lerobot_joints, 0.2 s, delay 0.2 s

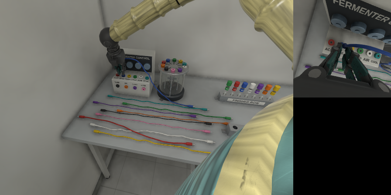R joints 116 2 46 80 -77 -58 97, 890 77 172, 34 -17 -93, -46 -89 0, 12. Torso joints 662. Base. Camera 134 133 602, 73 -20 -66, -27 -96 -1
{"j1.pos": 116.2, "j2.pos": 2.1, "j3.pos": 46.1, "j4.pos": 79.6, "j5.pos": -76.6, "j6.pos": -58.2, "j7.pos": 96.6, "grip.pos": 11, "t1.pos": 661.7, "forward.pos": 0.0, "left.pos": 0.0, "turn_left.pos": 0.0}

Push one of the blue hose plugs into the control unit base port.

{"j1.pos": 114.6, "j2.pos": 2.0, "j3.pos": 45.9, "j4.pos": 79.2, "j5.pos": -77.5, "j6.pos": -57.6, "j7.pos": 97.2, "grip.pos": 0, "t1.pos": 661.2, "forward.pos": 0.1, "left.pos": 0.0, "turn_left.pos": 0.0}
